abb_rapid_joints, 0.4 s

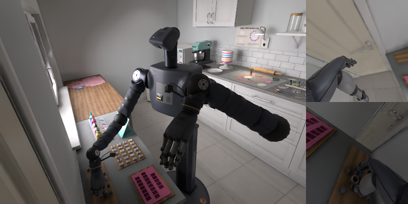R joints 29 16 -34 69 53 -59 -44, 565 -90 22, 0 0 -100, 50 87 0, 26, tips 15 23 124, 23 64 125, 7 64 126, -10 41 66, -22 39 59. L joints 71 71 -37 122 76 -97 42, 466 324 474, 0 0 -100, -100 0 0, 96, tips 15 12 123, 21 -106 124, 4 -106 125, -13 -107 122, -28 -104 102. Torso joints 802. Base. Camera 809 578 860, -64 -63 -44, -67 74 -7
T_ROB_R: MoveAbsJ [29.0,15.6,-33.5,68.9,52.6,-58.7,-44.2], vmax, fine, tool0;
T_ROB_R: g_MoveTo 26.0;
T_ROB_R: Set_thumb [14.8,23.0,124.4];
T_ROB_R: Set_index [23.5,63.8,125.5];
T_ROB_R: Set_middle [6.5,64.1,125.6];
T_ROB_R: Set_ring [-10.0,40.7,66.2];
T_ROB_R: Set_little [-21.6,38.8,59.5];
T_ROB_L: MoveAbsJ [70.8,70.8,-36.9,122.1,75.6,-97.1,42.4], vmax, fine, tool0;
T_ROB_L: g_MoveTo 96.0;
T_ROB_L: Set_thumb [15.1,12.0,123.1];
T_ROB_L: Set_index [21.1,-105.7,124.2];
T_ROB_L: Set_middle [4.0,-106.2,125.3];
T_ROB_L: Set_ring [-12.5,-106.9,121.5];
T_ROB_L: Set_little [-28.1,-104.4,102.2];
Set_torso [801.9];
Set_base [0.0,0.0,0.0];

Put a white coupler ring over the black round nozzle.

T_ROB_R: MoveAbsJ [29.0,17.6,-32.8,77.4,50.0,-63.4,-36.0], vmax, fine, tool0;
T_ROB_R: g_MoveTo 8.3;
T_ROB_R: Set_thumb [15.8,35.1,122.4];
T_ROB_R: Set_index [23.3,61.2,124.4];
T_ROB_R: Set_middle [5.7,57.9,123.3];
T_ROB_R: Set_ring [-10.0,40.7,63.2];
T_ROB_R: Set_little [-20.6,38.8,56.5];
T_ROB_L: MoveAbsJ [70.8,70.8,-36.9,122.1,75.7,-97.1,42.4], vmax, fine, tool0;
